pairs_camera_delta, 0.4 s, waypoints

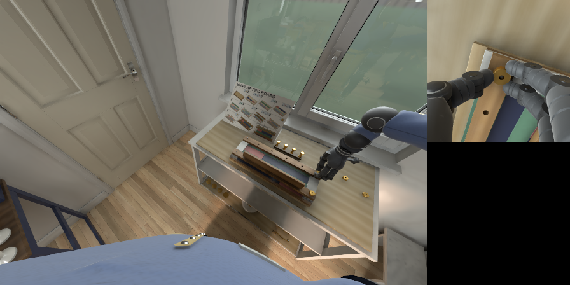R 566 156 763, 0 64 77, -38 71 -59, 13, tips 0 -18 176, 15 18 177, -15 17 177. Base. Camera 1514, -1 -65 -76

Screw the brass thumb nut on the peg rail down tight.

position x=+3 y=+2 z=-1 rotation rx=+0.2 ry=+29.6 rz=+35.1 grip=-13 thumb thumb_x=+0 thumb_y=+20 thumb_z=-9 index index_x=+0 index_y=-16 index_z=-6 middle middle_x=+0 middle_y=-14 middle_z=-6 | base forward=+0 left=+0 turn_left=+0.0
